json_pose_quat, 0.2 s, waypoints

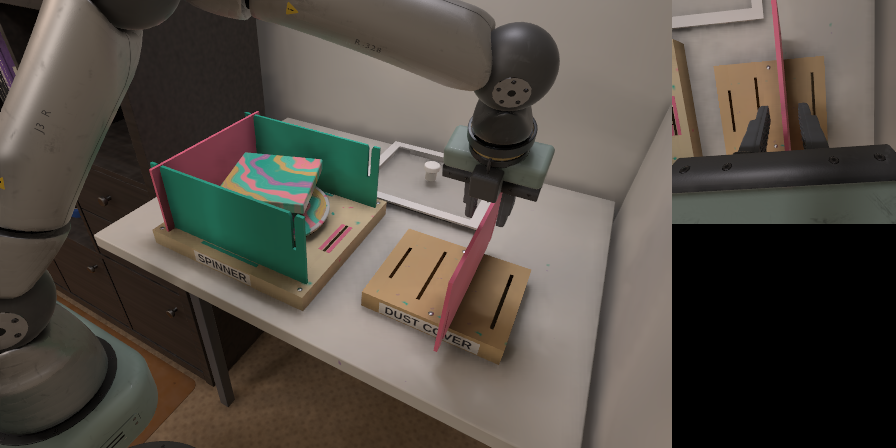R 456 -432 168, 34 0 -94, 0 -100 0, 31. Base. Camera -55 -499 507, 69 40 -61, 51 -86 0
{"arm": {"position": [0.456, -0.432, 0.168], "rotation": [0.001, -0.985, 0.000, -0.172], "gripper": 0.031}, "base": [0.000, 0.000, 0.000]}

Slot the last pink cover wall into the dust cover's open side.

{"arm": {"position": [0.456, -0.432, 0.138]}}
